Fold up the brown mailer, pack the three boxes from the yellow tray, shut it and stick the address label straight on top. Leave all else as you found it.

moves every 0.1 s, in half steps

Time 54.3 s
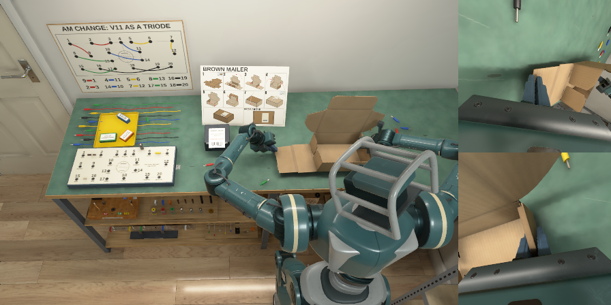C556 R645831481485589543599517499011e705751413 L548830475561579509579439500008e480774403

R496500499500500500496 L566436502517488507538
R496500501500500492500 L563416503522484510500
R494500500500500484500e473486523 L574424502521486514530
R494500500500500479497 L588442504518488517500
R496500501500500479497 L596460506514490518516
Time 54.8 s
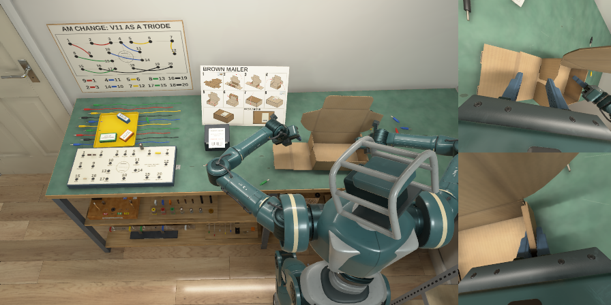C556 R644831481497590543600504499009e701749416 L568812476549582531586449500052e483764409

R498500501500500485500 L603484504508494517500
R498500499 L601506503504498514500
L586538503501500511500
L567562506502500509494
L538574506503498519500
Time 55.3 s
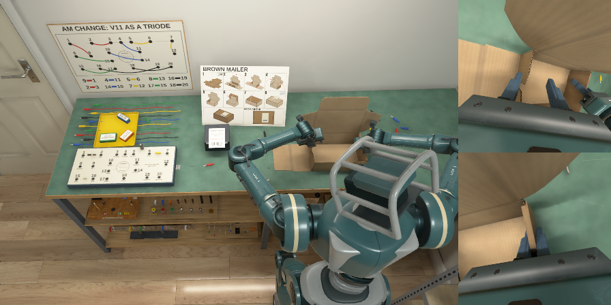C556 R644831481501590543600500499009e698748418 L589817477539586534591459499050e502765422

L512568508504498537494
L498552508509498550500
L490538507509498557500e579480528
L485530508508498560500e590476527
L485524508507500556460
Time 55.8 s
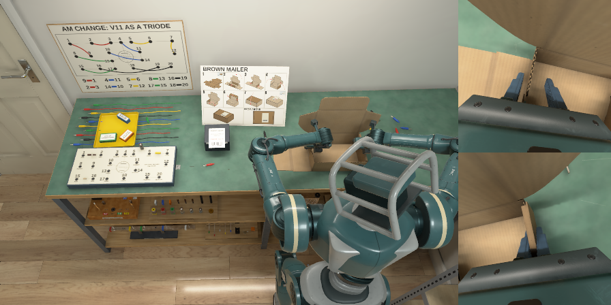C556 R644831481501590543600500499009e698749418 L589831480494591541600507500039e521763430

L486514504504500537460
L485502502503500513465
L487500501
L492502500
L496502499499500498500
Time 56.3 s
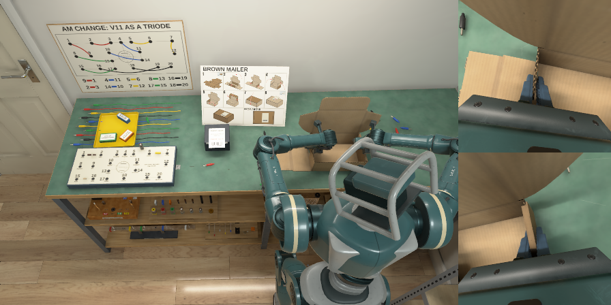C556 R643831481500590543600500499009e698749418 L587832480487589543599515499008e527762431

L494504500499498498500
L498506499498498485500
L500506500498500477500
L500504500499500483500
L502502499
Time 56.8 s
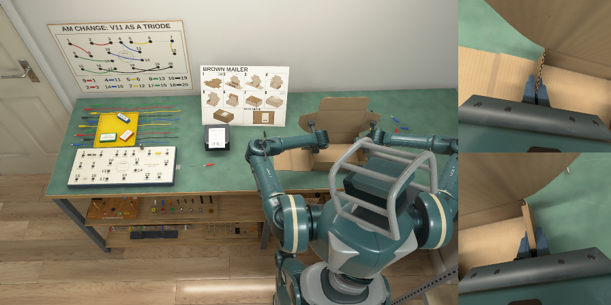C556 R644831481501590543600500499009e699749418 L586832480500591542600500500002e519764429

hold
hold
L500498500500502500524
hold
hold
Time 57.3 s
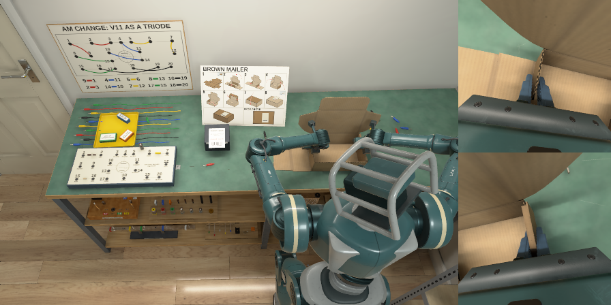C556 R644831481501590543600500499009e698749418 L587832480500591542600500500016e519764429

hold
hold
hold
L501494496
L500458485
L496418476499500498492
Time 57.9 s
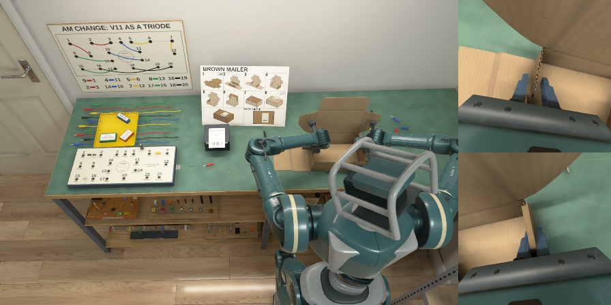C556 R644831481501590543600500499009e699749418 L587829479500591542600500499026e518762429

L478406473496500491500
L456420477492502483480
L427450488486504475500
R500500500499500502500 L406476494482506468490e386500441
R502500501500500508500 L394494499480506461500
